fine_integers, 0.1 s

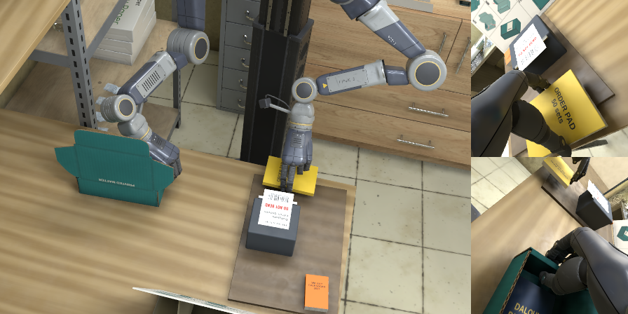R 486 -66 895, 7 2 -100, -26 97 0, 9, tips 15 35 124, 21 59 126, 4 59 125, -13 59 121, -28 61 109. L 329 231 900, -2 7 -100, -96 -26 0, 95, tips 15 12 123, 24 -99 126, 7 -99 125, -10 -43 56, -22 -41 51. Base. Camera 1413 524 2174, -62 -26 -74, -45 89 6
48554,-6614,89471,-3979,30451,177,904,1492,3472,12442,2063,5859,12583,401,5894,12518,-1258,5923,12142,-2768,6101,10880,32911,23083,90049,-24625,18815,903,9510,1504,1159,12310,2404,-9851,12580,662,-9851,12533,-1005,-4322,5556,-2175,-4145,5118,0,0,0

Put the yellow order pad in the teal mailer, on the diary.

48368,-6169,89510,-3974,30454,179,786,1503,3556,12426,2069,5838,12588,403,5897,12521,-1208,5883,12147,-2769,6113,10878,32916,23086,90083,-24625,18814,906,8055,1652,-1826,12799,2342,-8434,12768,591,-8286,12522,-1038,-4271,5564,-2106,-4082,5172,6,-6,0
